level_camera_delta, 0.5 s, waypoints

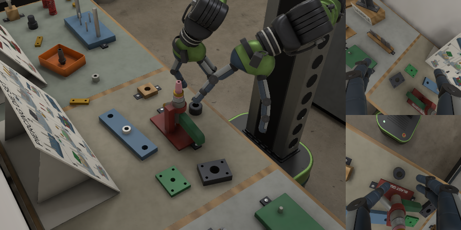R 62 719 887, 19 98 -6, 92 -20 -34, 54, tips 0 -36 145, 12 35 147, -12 34 147. L 119 571 615, -38 77 -52, -91 -19 38, 126, tips 0 75 145, 12 -74 147, -12 -74 147. Base. Camera 823, 0 69 73, 100 0 0

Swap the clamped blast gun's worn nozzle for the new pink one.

R501535502500501500494t500503500i500498499m500498501 L500500500 B500500500
